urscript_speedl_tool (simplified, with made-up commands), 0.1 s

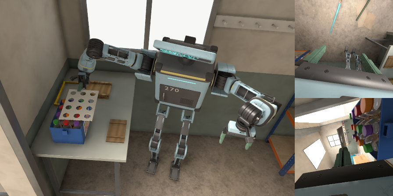R -372 1014 1180, -2 7 -100, 0 100 7, 2. L 473 878 696, 0 100 0, -97 0 24, 110. Base. Camera 1255, 5 66 75, 100 -7 0

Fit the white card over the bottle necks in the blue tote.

right: speedl(in_tool([0.168, 0.121, 0.003, 0.15, -0.01, -0.02]), a=5)
right: rq_move(248)
left: speedl(in_tool([0.000, 0.000, 0.000, 0.00, 0.00, 0.00]), a=5)
left: rq_move(0)
set_base([0.000, 0.000, 0.00])
